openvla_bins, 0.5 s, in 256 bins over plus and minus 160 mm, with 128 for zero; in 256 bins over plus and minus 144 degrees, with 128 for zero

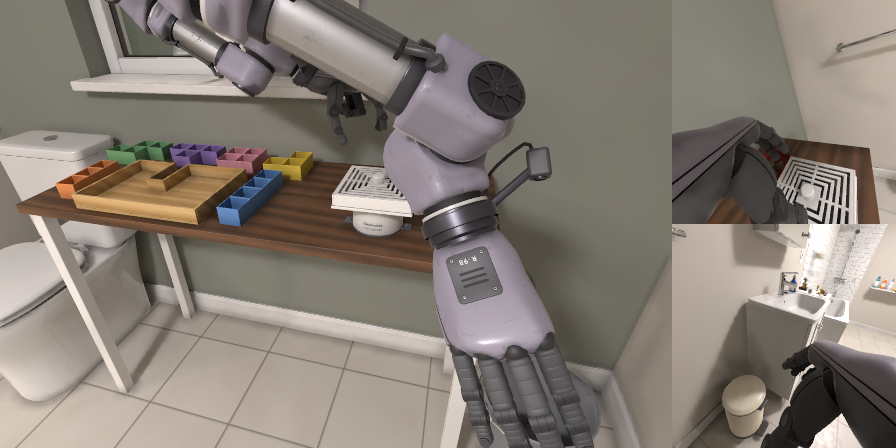R 179 133 339, 46 79 41, -11 51 -85, 96, tips 15 -12 123, 26 105 124, 5 106 125, -16 106 122, -40 102 103. L 50 -178 735, 33 90 27, -87 40 -28, 68, tips 15 -5 124, 24 -88 125, 5 -88 125, -11 -40 66, -27 -38 59. Base. Camera 427, -3 -86 -51

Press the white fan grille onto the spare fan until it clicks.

128 128 128 128 128 128 255 128 128 128 128 128 128 128 128 128 128 128 128 128 128 128 122 119 124 126 129 127 186 128 128 128 128 128 128 128 128 128 128 128 128 128 128 128 128 128 128
